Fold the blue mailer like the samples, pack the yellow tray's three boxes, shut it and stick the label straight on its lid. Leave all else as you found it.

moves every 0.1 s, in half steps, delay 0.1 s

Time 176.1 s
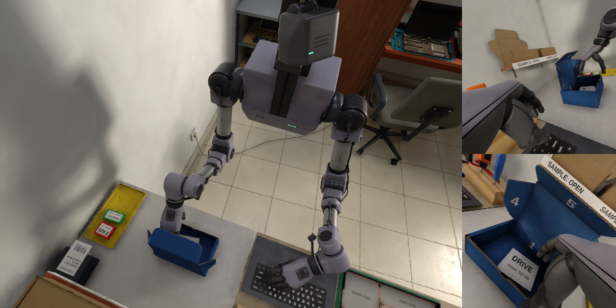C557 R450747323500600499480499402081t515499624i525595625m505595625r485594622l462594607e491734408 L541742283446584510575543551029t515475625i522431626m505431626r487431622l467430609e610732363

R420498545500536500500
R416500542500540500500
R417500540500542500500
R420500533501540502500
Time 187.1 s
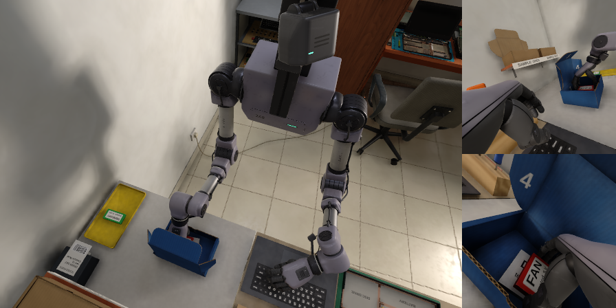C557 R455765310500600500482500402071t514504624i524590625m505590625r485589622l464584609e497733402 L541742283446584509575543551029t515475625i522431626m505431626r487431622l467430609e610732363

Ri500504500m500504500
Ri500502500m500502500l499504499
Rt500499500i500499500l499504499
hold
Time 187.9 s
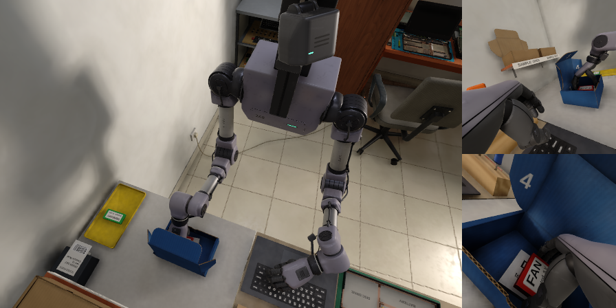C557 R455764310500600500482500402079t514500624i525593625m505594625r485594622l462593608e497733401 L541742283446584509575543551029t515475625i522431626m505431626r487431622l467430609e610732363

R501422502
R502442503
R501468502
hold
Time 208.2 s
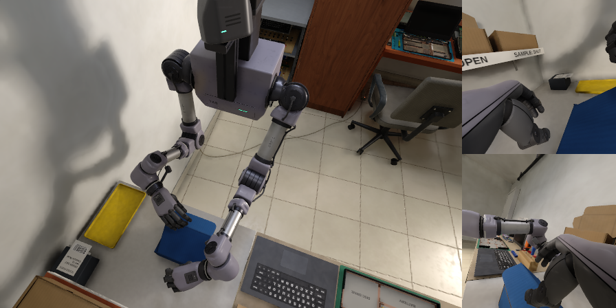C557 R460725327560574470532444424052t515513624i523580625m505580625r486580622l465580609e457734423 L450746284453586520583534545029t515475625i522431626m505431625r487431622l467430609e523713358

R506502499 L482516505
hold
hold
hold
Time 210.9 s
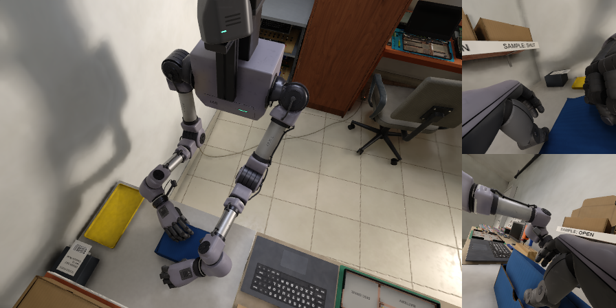C557 R460745321557575465529443424052t516513625i523580625m505580625r486580622l465580609e458734426 L446754287453586520583535544028t515474624i522431626m505431625r487431622l467430609e520713360

Rt496501499
Lt500506501
hold
R501498502t498500500i500499500m500498500r500498500l500498500 L501500502t500507501
R501492513t499500500i500495500m500495500r500495500l501495500 L503482498497500502500
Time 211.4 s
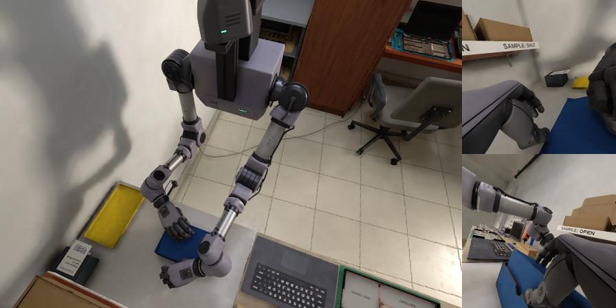C557 R460746321557575465529443424051t515514624i523580625m505580625r486580622l465580609e458735427 L446754287453586520583535544028t515474624i522431626m505431625r487431622l467430609e520713360

R498484526498502501500i499492500m500491500r501491500l502492500 L509460495493500504500t501506500
R476474543493512504500i499490500m500493500r500495500l501495500 L522442506483500507500t501503500
R451466552488524507500t501510500i500498500m500499500r500496500l501496500 L535440526480500509500t500497500
R436462561484530509500t501501500i500501500m500499500l500499500 L543456556488502511500t500495500
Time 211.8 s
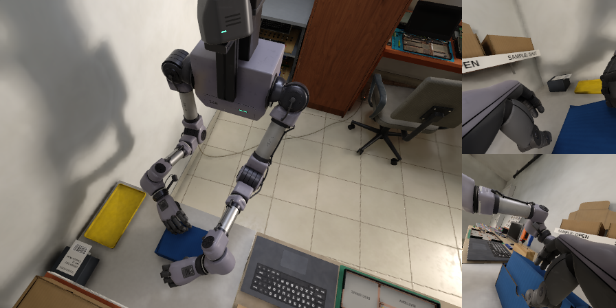C557 R457742327553575460526441424043t514514624i523571625m505572625r487573622l466573609e459736433 L449745287450586513581541541034t515480625i522431626m505431625r487431622l467430609e521716363

R429464558483530507500t500503500i500498500m500496500r500496500l501496500 L549472576497506511500
R419482531489530509500t500503500 L551484584502508512500
R402500509494530510500 L553488583505510513500
R394510495494532510500t500505500 L539504565506508510500
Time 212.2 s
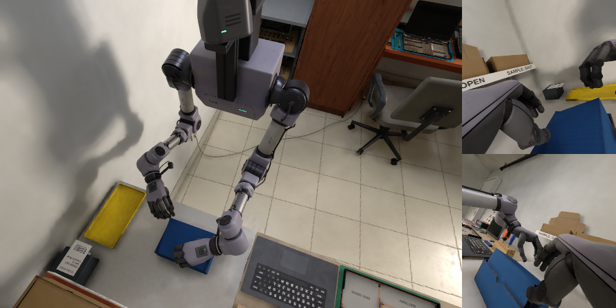C557 R440737335538573443513435425035t515519624i522569625m505569625r487569622l467570609e451737450 L459739303444582512579549537030t515476625i522431626m505431625r487431622l467430609e527726377

R393512493495532512500t500504500 L521520538504504507500
R393514493497532511500t500504500 L510530522
R395514492497532511500t501510498i500495499m500497499 L505532513t500501500
R396514494495532512500t500500501i500499500m500501500 L503532510
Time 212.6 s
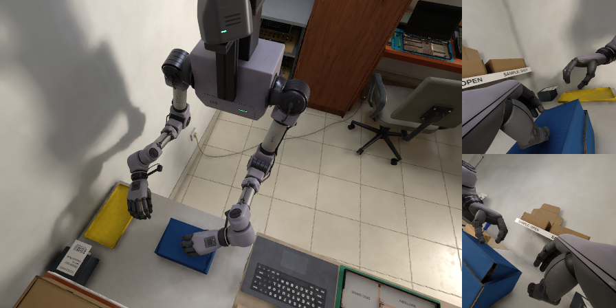C557 R417739334519573435502433426029t515524624i522569625m505568625r487569622l467569609e438735456 L463743310441579515578551536027t515473624i522431626m505431625r487431622l467430609e533731386

R391514494496534514500t500502500i500499500m500499500 L502528508t500504500
R395514492497532511500t499497501i500502501m500501501 L501526506499500498500
R397516489497532511500t500499500m500501500 L500524504t500506501
R397518484497530511500i500501500m500501500
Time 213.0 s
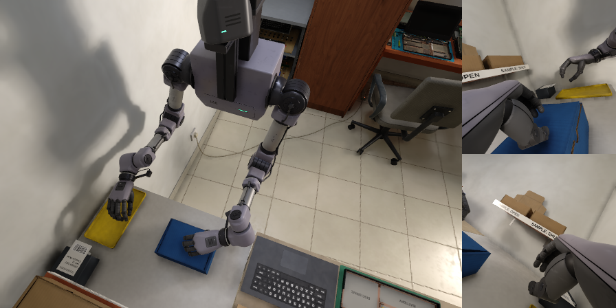C557 R395742332499572430491431429026t515526624i522568625m505568626r487569622l467569609e430734457 L464748312441580515578551536026t515472624i522431626m505431625r487431622l467430609e534732387

R405518477497528511500 L501502502t500506501
R409520468498526508500 L505480497499500498500t499506501
R417522462498522508500 L510460494499502494500t499506501
R417524454498520508500 L518454488495506487500t500501500
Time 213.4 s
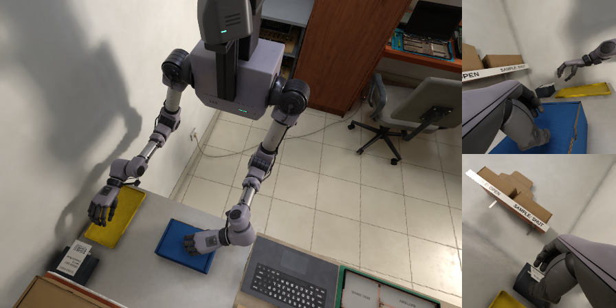C557 R375745327482570431482428433028t515525624i522568625m505568625r487569622l467569609e426733449 L465747312442580515579550536031t515477625i522431626m505431625r487431622l467430609e534732388

R425522455499518507500 L525464484493512479500t500498500
R451516470500514504500 L531470482491514475500t500497500
L533472481490516474500
L534476483492516473500
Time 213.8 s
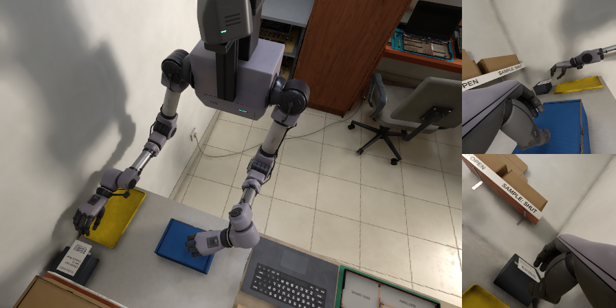C557 R362748320472568432478427436028t515525624i522568625m505568625r487569622l467569609e423732437 L470740308456589514588540527030t515476625i522431626m505431625r487431622l467430609e533730382

R500504500 L532476484493514474500
L519484489494508485500
hold
hold
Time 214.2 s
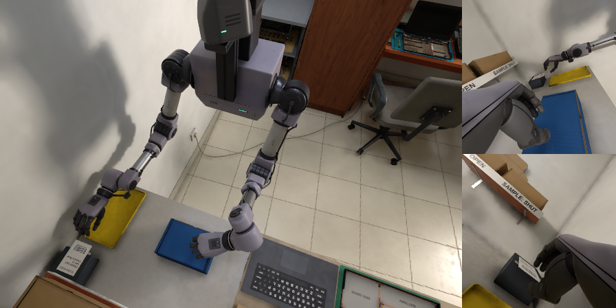C557 R362749319471568432478427436028t515525624i522568625m505568625r487569622l467569609e424732436 L476736306470595513594528518030t515476625i522431626m505431625r487431622l467430609e531727374

hold
hold
Lt515493500i501490501m500495501r500499500
Lt540475492i503465497m500479505r499488502l499495500
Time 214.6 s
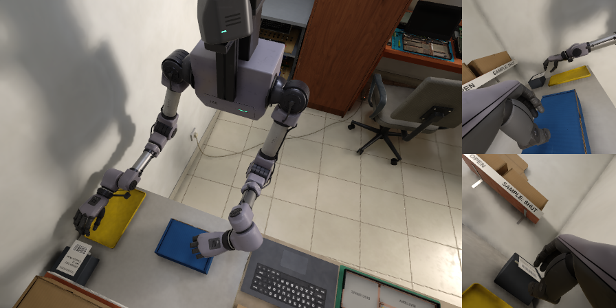C557 R362749320471568433478427435028t515525624i522568625m505568625r487569622l467569609e424732436 L476736306470595513594528518030t515476625i522431626m505431625r487431622l467430609e531727374

Lt550455476i506439482m500450499r497466501l496482498
Lt535442461i506442474m500434485r494441488l492464490
Lt505444457i504463476m500443477r495444479l491458480
Lt489464472i502485487m500465478l493470482
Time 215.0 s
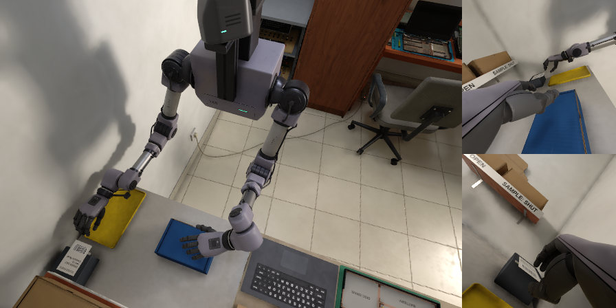C557 R362749320471568433478427435028t515525624i522568625m505568625r487569622l467569609e424732436 L476736306470595513594528518040t571424595i529367607m505371621r483384619l461403604e531727374

Lt488483488i501493493r499486489
Lt496496497m500494493r499491491l498493493
R498502497 Lt495497498i500499498l499496495
R492512482
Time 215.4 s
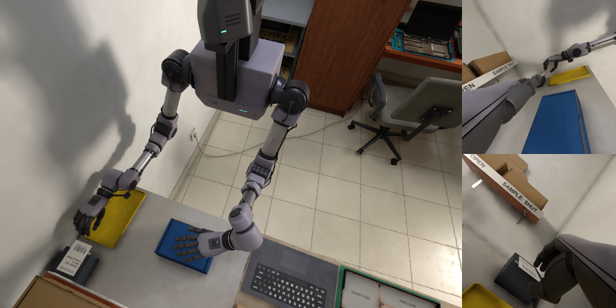C557 R362749320471568433478427435028t515525624i522568625m505568625r487569622l467569609e424732436 L476736306470595513594528518031t560398575i530357597m505348603r480358600l456380588e531727374

R484522463
R482522455 Lt499499500
R483516457
R486508467
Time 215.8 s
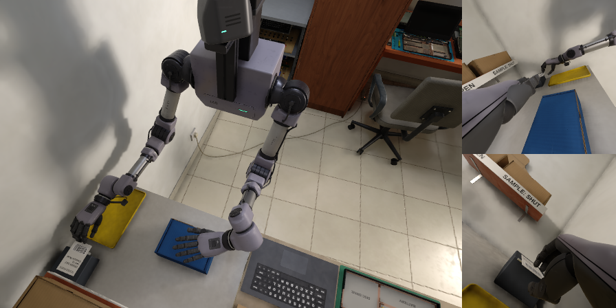C557 R359753312471568432478427436028t515525624i522568625m505568625r487569622l467569609e422730429 L476736306470595513594528518029t556396574i530357597m505347602r480356598l456378585e531727374

R488502470
R489496476
R492494482
R495496491
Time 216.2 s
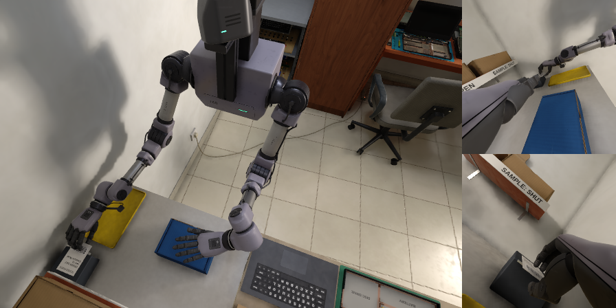C557 R357753307471568432478427436028t515525624i522568625m505568625r487569622l467569609e420728422 L476736306470595513594528518029t556396574i530357597m505347602r480356598l456378585e531727374

hold
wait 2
Rt500503500i500497500m500496500r500496500l501497500
Rt500505500i500496500m500495500r500494500l501495500
Ri500496500m500495500l501495500
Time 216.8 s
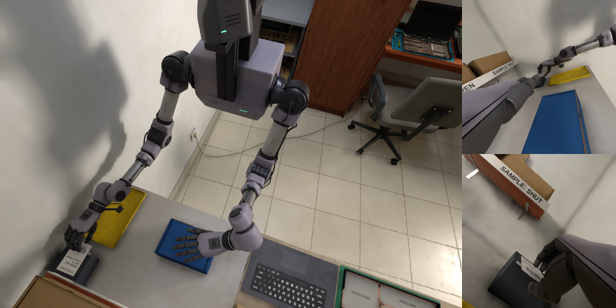C557 R357752306471568433478427435027t515526624i522568625m505568625r487568622l467569609e420727421 L476736306470595513594528518029t556396574i530357597m505347602r480356598l456378585e531727374

Rt500504500i500495500m500495500r501494500l501495500
Rt500504500i500496500m500495500r500494500l501495500
Ri500495500m500495500r501494500l501495500
Rt500504500i500495500m500495500r501494500l501495500
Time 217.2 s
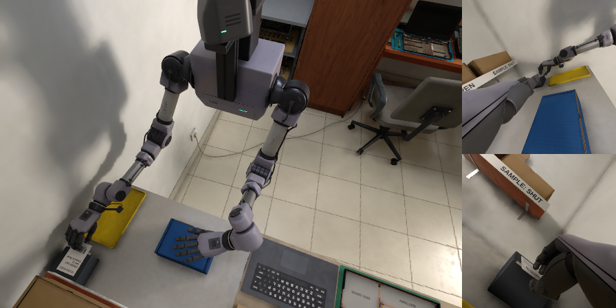C557 R357752306471568433478427435015t515531624i522562625m505561625r488560622l469562609e420727421 L476736306470595513594528518029t556396574i530357597m505347602r480356598l456378585e531727374

Rt500504500i500495500m500495500r501494500l501495500
Rt500504500i500495500m500495500r501494500l501495500
Rt500504500i500495500m500494500l501495500
Rt500501500i499495500m500499500
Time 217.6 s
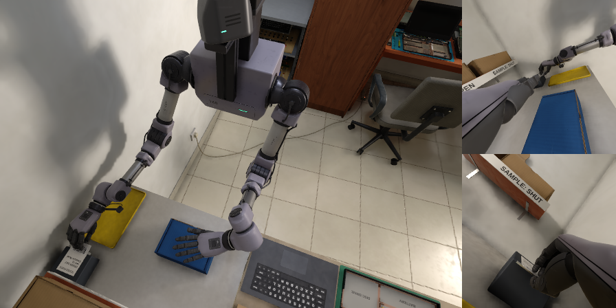C557 R357752306471568433478427435006t515535624i521556625m505555626r489553622l470556609e420727421 L476736306470595513594528518029t556396574i530357597m505347602r480356598l456378585e531727374

Rt500504499i500499499m500498499r500497499l501496500
Rt501509497i500498498m500498498
Rt501513496i500496498m500496498
R499496498t501511496i500495498m500496498
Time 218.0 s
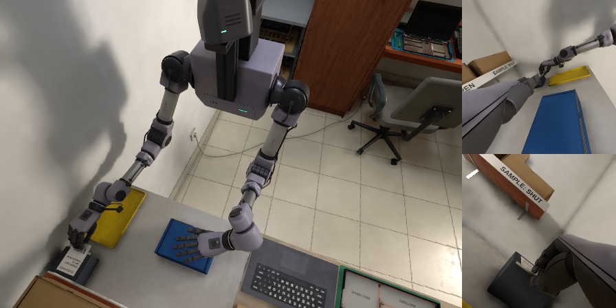C557 R357752306471568432478427436003t515536624i521555625m505555626r489550622l471551610e420727421 L476736306470595513594528518029t556396574i530357597m505347602r480356598l456378585e531727374

R498484497i500494498m500495498r500497499
R499470494m500495498r500496498
R499458494t501506498
R500450496
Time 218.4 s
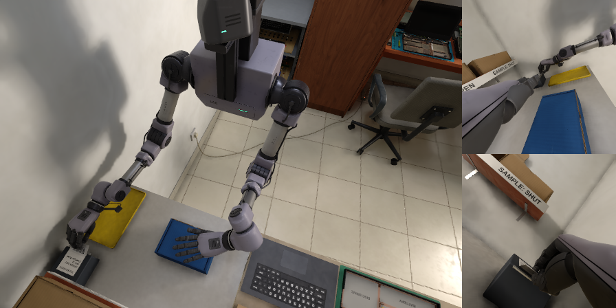C557 R356749305471568433478427435000t515541623i521553625m505553625r489550622l471550609e420727420 L476736306470595513594528518029t556396574i530357597m505347602r480356598l456378585e531727374

R499442498r500501500
R500434504
R504426511
R506436515
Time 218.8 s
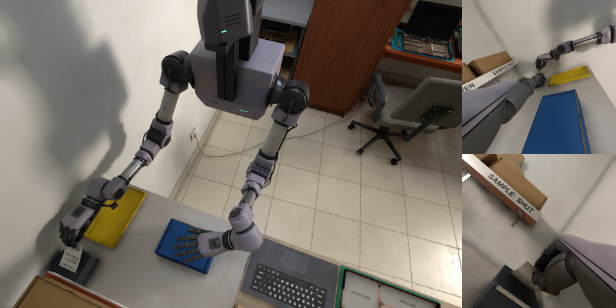C557 R356737305471568433478427435000t515541623i521553625m505552625r489548620l471550609e419726420 L476736306470595513594528518029t556396574i530357597m505347602r480356598l456378585e531727374

R505468509
hold
hold
hold
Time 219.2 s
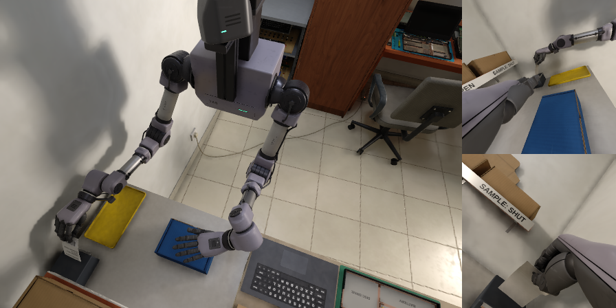C557 R357729307471568433478427435000t515541623i521553625m505552625r489549621l471550609e418727422 L476736306470595513594528518029t556396574i530357597m505347602r480356598l456378585e531727374

hold
R533500507497484499500
R569498512496468500500
R588498518496460500500
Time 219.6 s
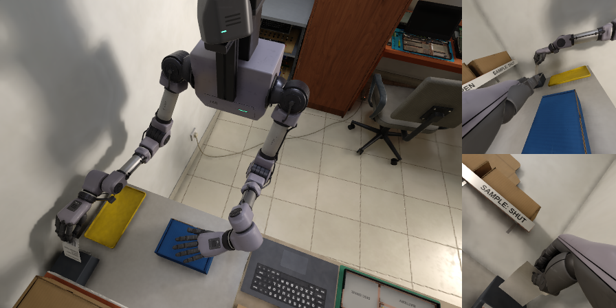C557 R359729307474568431480427435000t515541623i521553625m505552625r489549621l471550609e418727424 L476736306470595513594528518029t556396574i530357597m505347602r480356598l456378585e531727374

R587498516497460499500
R588496515496458497500
R586496514495458498500
R587498516495458498500
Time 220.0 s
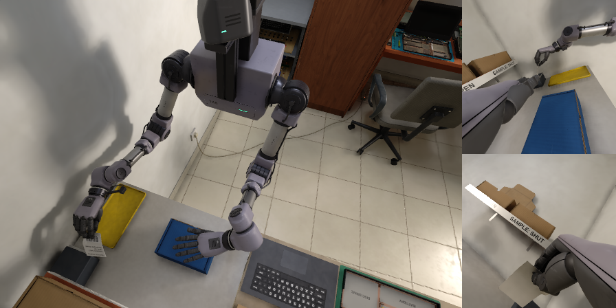C557 R378728310494566425498425434000t515541623i521553625m505552625r489549621l471550609e416729433 L476736306470595513594528518029t556396574i530357597m505347602r480356598l456378585e531727374

R586496514495458498500
R585496512497458499500
R586496511497458499500 L505504497499502498500
R585498510495458498500 L533520489495512496500
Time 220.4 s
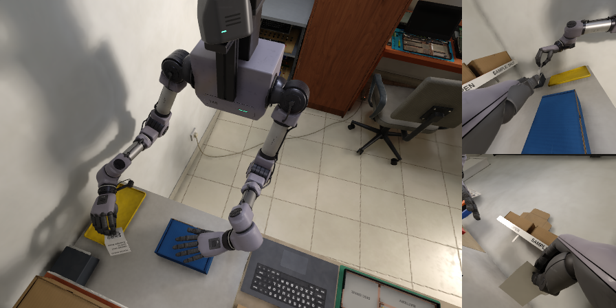C557 R397728313516563424517423439000t515541623i521553625m505552625r489549621l471550609e414728438 L476736306470595513594528518029t556396574i530357597m505347602r480356598l456378585e531727374

R588500506494458497500 L564538476490524494500
R584502499495458496500 L581546469488530491500
R582504495496458493500 L583546468488532491500
R578506493496458493500 L578548468486532492500
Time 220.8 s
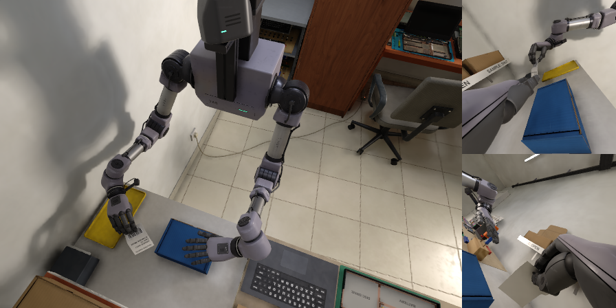C557 R415728315537560430532420448000t515541623i521553625m505552625r489549621l471550609e415728435 L487743302476596511597524503029t556396574i530357597m505347602r480356598l456378585e541726368

R577508491494460494500 L576546469486532492500
R578508488494460494500 L575544470488530491500
R577508489496460493500t500505499i500495498m500496498 L567542472489528492500
R576508488497460495500 L540526482493518495500
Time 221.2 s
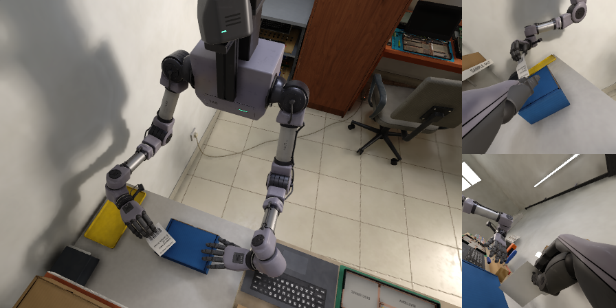C557 R432729314559556441541417462000t515541623i521553625m505552625r489549621l471550609e421728424 L504753296484599506596517478029t556396574i530357597m505347602r480356598l456378585e552723361

R578510488495460496500 L515510494
R578508488495460496500 L502500499
R572508490497464495500
R544504494498476497500
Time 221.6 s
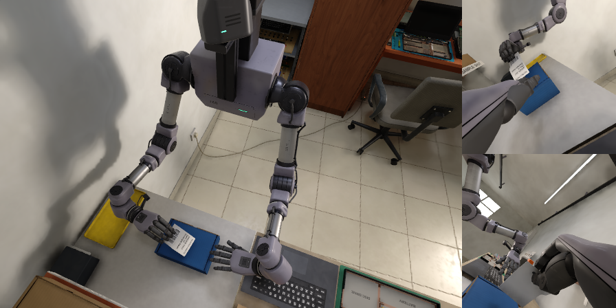C557 R449731312575551459546414478000t515541623i521553625m505552625r489549621l471550609e428725410 L509756293487599504594514470029t556396574i530357597m505347602r480356598l456378585e554722358

R517502497
hold
hold
hold
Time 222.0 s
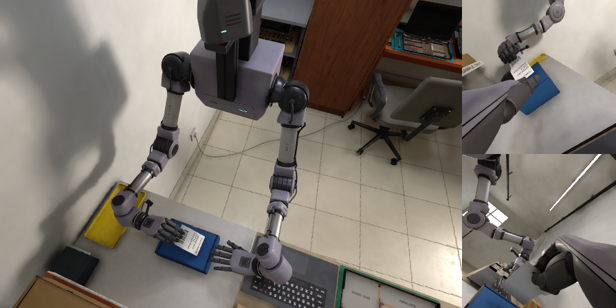C557 R455731312580550467547413484000t515541623i521553625m505552625r489549621l471550609e430723404 L509756293487599504594514470029t556396574i530357597m505347602r480356598l456378585e554722358

hold
R497500499
hold
R499498498
